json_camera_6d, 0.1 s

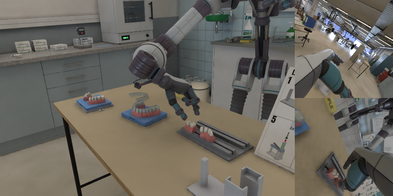R 160 55 874, 40 88 -25, 83 -23 51, 25, tips 21 27 153, 22 89 155, 8 54 93. L 322 -246 586, -88 36 32, 22 -30 93, 119, tips 21 13 152, 30 -130 154, 6 -130 154. Camera 449, -6 -94 -34
{"right": {"position": [0.160, 0.055, 0.874], "rotation": [-0.387, 0.411, 0.825, 0.831, -0.232, 0.505], "gripper": 0.025, "thumb": [0.021, 0.027, 0.153], "index": [0.022, 0.089, 0.155], "middle": [0.008, 0.054, 0.093]}, "left": {"position": [0.322, -0.246, 0.586], "rotation": [-0.431, -0.884, -0.183, 0.218, -0.299, 0.929], "gripper": 0.119, "thumb": [0.021, 0.013, 0.152], "index": [0.030, -0.130, 0.154], "middle": [0.006, -0.130, 0.154]}}

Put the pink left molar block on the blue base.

{"right": {"position": [0.161, 0.060, 0.875], "rotation": [-0.385, 0.412, 0.826, 0.833, -0.230, 0.503], "gripper": 0.025, "thumb": [0.021, 0.026, 0.153], "index": [0.022, 0.088, 0.155], "middle": [0.008, 0.054, 0.093]}, "left": {"position": [0.322, -0.246, 0.587], "rotation": [-0.429, -0.885, -0.181, 0.219, -0.297, 0.930], "gripper": 0.119, "thumb": [0.021, 0.013, 0.152], "index": [0.030, -0.130, 0.154], "middle": [0.006, -0.130, 0.154]}}
